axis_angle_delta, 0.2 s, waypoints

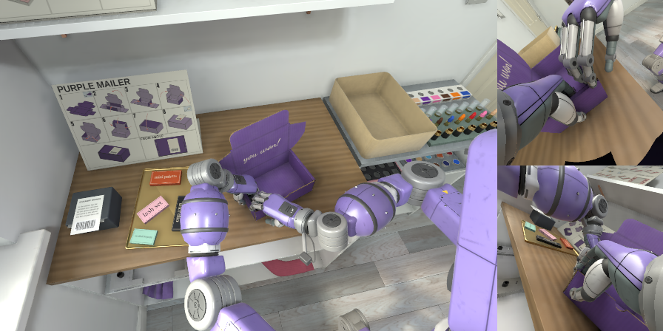R 507 114 869, 40 23 -89, 78 43 46, 43, tips 15 19 124, 21 79 126, 4 75 126, -13 75 122. L 586 133 824, -2 2 -100, 6 100 2, 8, tips 14 -41 124, 21 -65 125, 4 -63 125, -12 -63 121. Base. Camera 253 272 1548, 52 -24 -82, -41 -91 0

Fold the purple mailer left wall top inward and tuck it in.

right position: 0.2 -0.3 -1.4; rotation: -0.48 0.76 -0.45 2.7; gripper: 2.8; thumb: 0.0 0.0 0.0; index: -0.1 -1.7 -0.2; middle: 0.0 -0.1 0.0
left position: 0.1 0.2 -0.1; rotation: 0.14 0.27 0.95 0.6; gripper: 0.5; thumb: 0.0 -0.1 0.0; index: 0.0 0.2 0.0; middle: 0.0 0.3 -0.1; ring: 0.0 -0.1 0.0
base: 0.1 0.0 0.0
